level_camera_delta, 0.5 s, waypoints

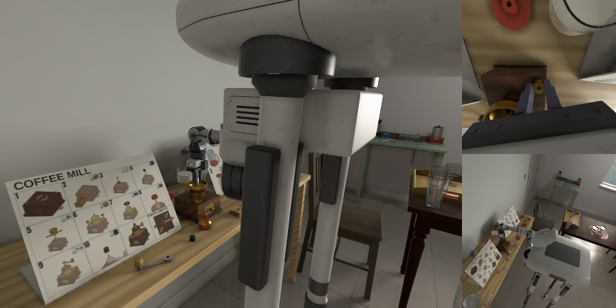R -136 396 1017, -1 100 0, 39 0 92, 23. Base. Camera 490, 1 24 97, 100 -3 0

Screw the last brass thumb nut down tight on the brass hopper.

R501499500498624499496 B500500500
